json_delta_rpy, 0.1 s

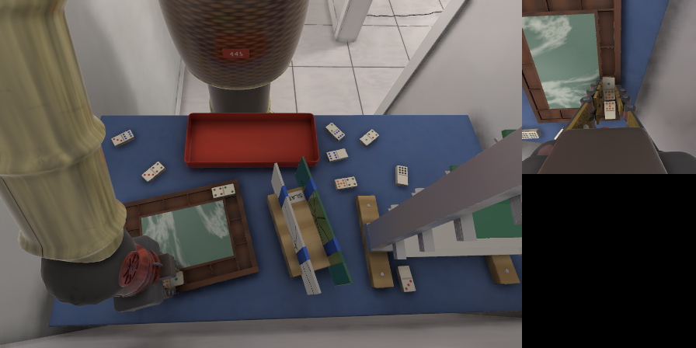R 677 -142 798, 0 0 -100, 98 20 1, 24. Base. Camera 719 15 1374, -41 5 -91, 5 100 4

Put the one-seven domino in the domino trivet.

{"arm": {"grip": 0.30}}
